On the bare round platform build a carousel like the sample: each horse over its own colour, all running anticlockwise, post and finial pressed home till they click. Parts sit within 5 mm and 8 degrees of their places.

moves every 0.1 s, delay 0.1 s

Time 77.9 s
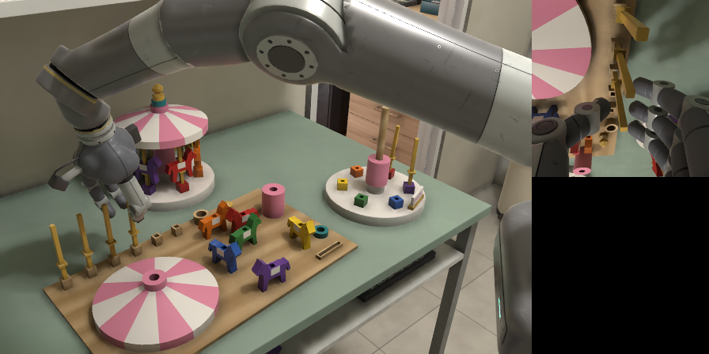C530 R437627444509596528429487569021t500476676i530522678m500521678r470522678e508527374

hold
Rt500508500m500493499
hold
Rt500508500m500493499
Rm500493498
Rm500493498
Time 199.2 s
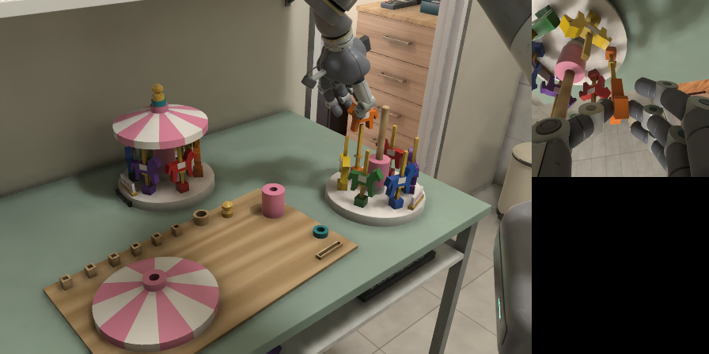C530 R549606514530590531451487586011t500481676i530525678m500516679r470525678e547494409

R500510500
R500516500
R500523500
R500528500
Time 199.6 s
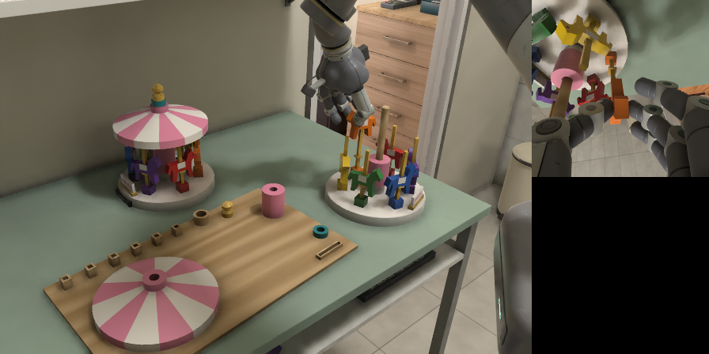C530 R549612514530590531450487586011t500481676i530525678m500516679r470525678e545496411

R501528500
R501526499
R500522499
R500515500
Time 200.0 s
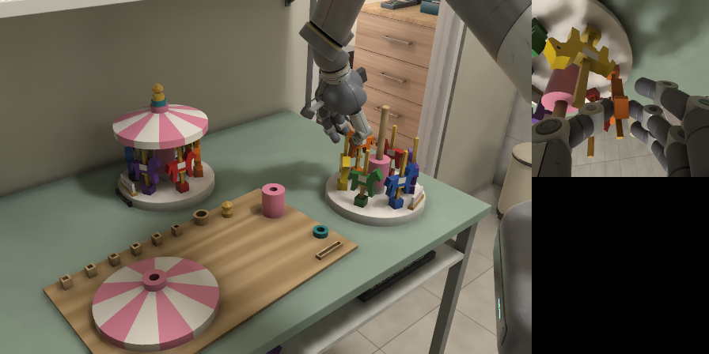C530 R549624514530590531450487586011t500481676i530525678m500516679r470525678e542502415

R500509500
R500504500
hold
hold
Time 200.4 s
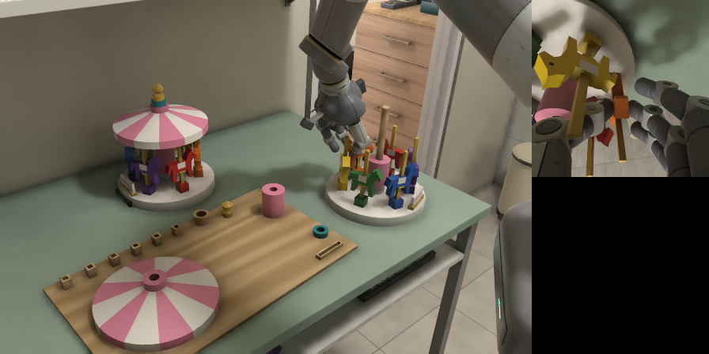C530 R549629514530590532450487586011t500481676i530525678m500516679r470525678e541504417

hold
Rt500500501m500496499
Rt500499500m500499500
Rt500499500i500502500m500502500r500502500
Rt500498499i500503500m500503500r500503500
